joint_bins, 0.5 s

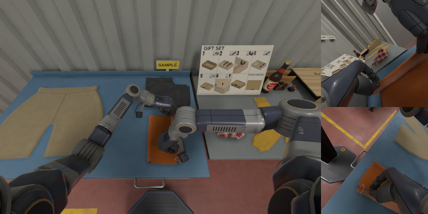R joints 31 71 -108 109 67 -66 -7, 325 -58 902, 0 -40 -92, 2 92 -40, 0, tips 15 37 125, 21 50 126, 7 51 125, -13 47 122, -28 49 109. L joints 9 40 -38 56 83 -71 -81, 520 -58 905, 1 -41 -91, 1 91 -41, 0, tips 18 -39 124, 22 -53 126, 8 -51 126, -12 -47 121, -28 -49 109. Torso joints 655. Base. Head 0 53. Camera 109 -1 1508, 60 0 -80, 0 -100 0

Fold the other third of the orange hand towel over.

75 126 130 96 128 109 152 0 128 128 128 128 128 128 128 128 128 128 128 128 128 128 128 139 120 144 101 155 112 80 0 128 128 128 128 128 128 128 128 128 128 128 128 128 128 128 128 128 128 128 128 128
